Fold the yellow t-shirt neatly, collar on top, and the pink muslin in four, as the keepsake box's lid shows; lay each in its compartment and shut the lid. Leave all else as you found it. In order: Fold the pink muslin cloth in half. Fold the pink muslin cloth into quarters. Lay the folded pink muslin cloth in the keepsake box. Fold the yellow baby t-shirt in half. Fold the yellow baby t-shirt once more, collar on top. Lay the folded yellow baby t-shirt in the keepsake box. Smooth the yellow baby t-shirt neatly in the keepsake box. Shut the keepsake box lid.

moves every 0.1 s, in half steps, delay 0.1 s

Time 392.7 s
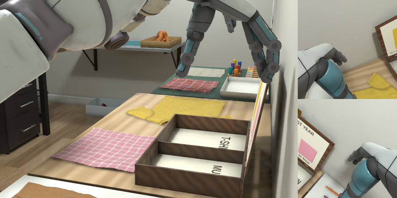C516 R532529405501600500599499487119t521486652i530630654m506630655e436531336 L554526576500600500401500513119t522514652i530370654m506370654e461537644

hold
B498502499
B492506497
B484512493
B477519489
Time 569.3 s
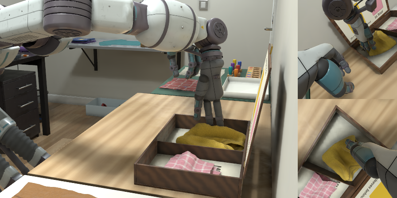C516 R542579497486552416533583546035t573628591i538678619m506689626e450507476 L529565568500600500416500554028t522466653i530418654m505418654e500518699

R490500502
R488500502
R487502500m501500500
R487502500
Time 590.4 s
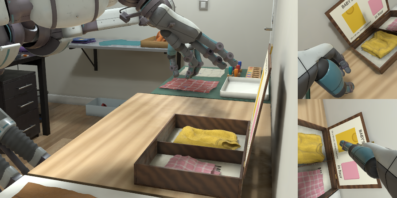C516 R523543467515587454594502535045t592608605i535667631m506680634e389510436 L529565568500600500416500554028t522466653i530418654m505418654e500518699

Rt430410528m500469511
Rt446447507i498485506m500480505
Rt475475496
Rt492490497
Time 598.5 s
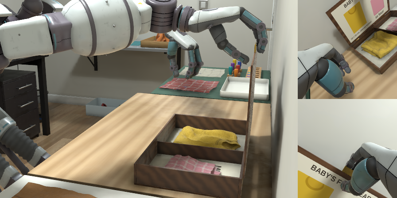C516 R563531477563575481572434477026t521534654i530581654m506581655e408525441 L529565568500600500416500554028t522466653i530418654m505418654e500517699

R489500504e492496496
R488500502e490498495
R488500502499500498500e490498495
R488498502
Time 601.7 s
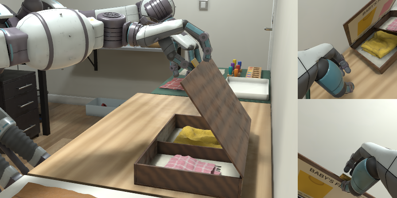C516 R531539487568570478567428479026t521534653i530581654m506581655e384530433 L529565568499600500416500554028t522466653i530418654m505418654e500517699

R471520508499500498500
R472520510
R473522508499500498500t501501500
R473522508
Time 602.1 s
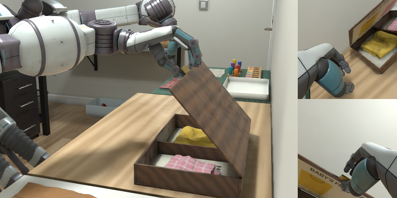C516 R525544489569569478565427480026t521534653i530581654m506581655e380533432 L529565568500600500416500554028t522466653i530418654m505418654e500517699

R473524508499500498500
R476524509499500498500t500501500e484502497
R477526506499500498500
R477526506499500498500
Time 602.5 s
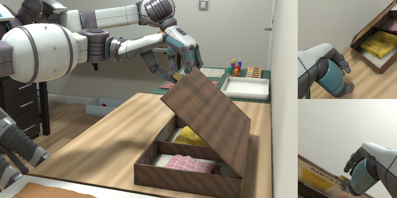C516 R521548490570567478564426480026t522534653i530581654m506581655e377534432 L529565568500600500416500554028t522466653i530418654m505418654e500517699

R477530506499500498500
R479530508499500498500
R481530507
R481530505499500498500
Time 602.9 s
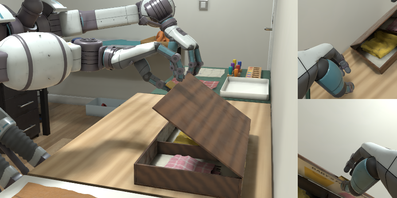C516 R516554492572566477563425480026t522534653i530581654m506581655e374536432 L529565568500600500416500554028t522466653i530418654m505418654e500517699

R481530505
R483532506499500498500
R485532506
R484532504499500498500
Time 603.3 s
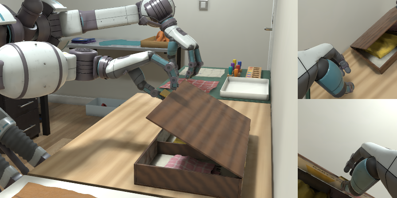C516 R512561493572565477562424481026t522534653i530581654m506581655e371539431 L529565568500600500416500554028t522466653i530418654m505418654e500517699

R484532504t499502500e492508501
R485534506499500498500e494506500
R487532505
R488532502499500498500
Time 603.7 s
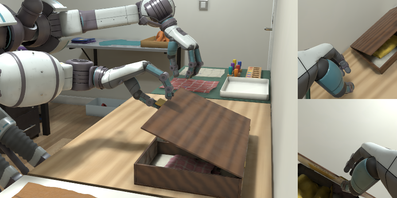C516 R509567494573564477561423481025t521535653i530581654m506581655e370541432 L529565568500600500416500554028t522466653i530418654m505418654e500517699

R490532502t500501500
R492530503499500498500
R492524503
R494518502
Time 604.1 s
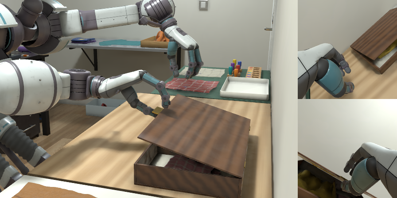C516 R507574495574563477560422481026t521535654i530581654m506581655e368545432 L529565568500600500416500554028t522466653i530418654m505418654e500517699

hold
Rt501500500
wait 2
R500500500
Rt500501499e499508498
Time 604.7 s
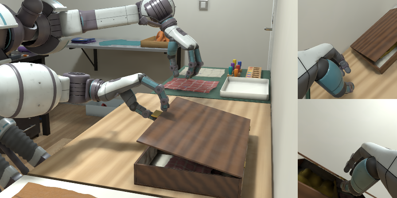C516 R507575495574563477560422482026t521534654i530581654m506581655e368545432 L529565568500600500416500554028t522466653i530418654m505418654e500517699

R499506498
R497510499499500498500
R496514501
R494520502
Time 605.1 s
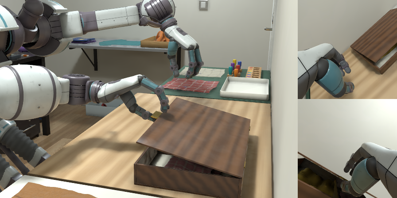C516 R506577494575562476559422482026t521535653i530581654m506581655e368547432 L530565568500600500416500554028t522466653i530418654m505418654e500518699

R496522501501500497500
R496522501
R496524501
R496520501
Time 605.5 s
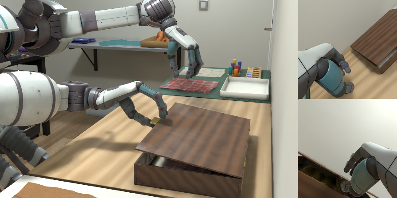C516 R505582495576561477558421481026t521534653i530581654m506581655e368549432 L529565568500600500416500554028t522466653i530418654m505418654e500518699

R496520501
R496516501499500498500
R498516501
R498514501t500502501
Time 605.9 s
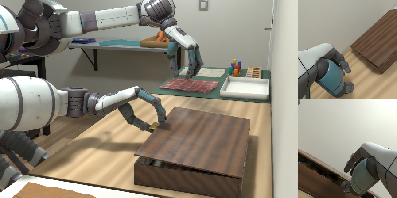C516 R505586495576561476558420482026t521534653i530581654m506581655e368551432 L529565568500600500416500554028t522466653i530418654m505418654e500518699

R498512501
R500510500
R500508500
R500508500t500501499
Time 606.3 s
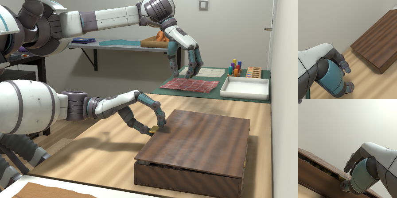C516 R505588495576561477558420482025t521535654i530581654m506581655e368552433 L529565568500600500416500554028t522466653i530418654m505418654e500518699

R500508500
R500506500499500498500
R500506500
R500506500
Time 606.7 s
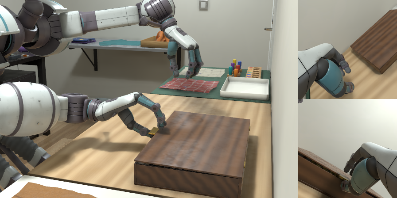C516 R505589495576560476557420482026t521535653i530581654m506581655e368553433 L529565568500600500416500554028t522466653i530418654m505418654e500518699

R500506500e504494499
R500506500
R500506500
R500506500
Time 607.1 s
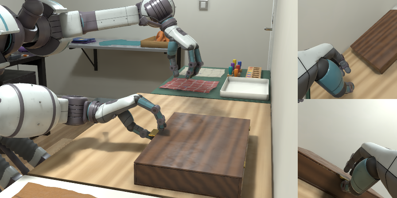C516 R505591495577560476557420482026t521535653i530581654m506581655e369553433 L529565568500600500416500554028t522466653i530418654m505418654e500518699

R500504500
R500504500t500499500
R500504500
hold
